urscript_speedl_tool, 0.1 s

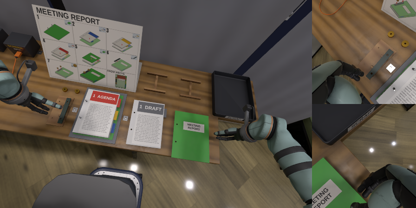R 334 602 150, -76 65 10, 64 76 -9, 19, tips 13 24 104, 17 56 105, 4 55 105. L -302 529 207, 64 77 -9, 76 -64 -11, 81, tips 13 10 103, 18 -89 104, 3 -90 105. Base. Camera 679, 11 90 42, 99 -12 0

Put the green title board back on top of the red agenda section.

speedl(in_tool([0.001, 0.036, 0.034, -0.26, -0.01, 0.01]), a=5) # right
rq_move(193) # right
set_thumb([0.000, 0.000, 0.000]) # right
set_index([0.000, 0.000, 0.000]) # right
set_middle([0.000, 0.011, 0.000]) # right
speedl(in_tool([0.000, 0.000, 0.000, 0.00, 0.00, 0.00]), a=5) # left
rq_move(0) # left
set_thumb([0.000, 0.000, 0.000]) # left
set_index([0.000, 0.000, 0.000]) # left
set_middle([0.000, 0.000, 0.000]) # left
set_base([0.000, 0.000, 0.00])
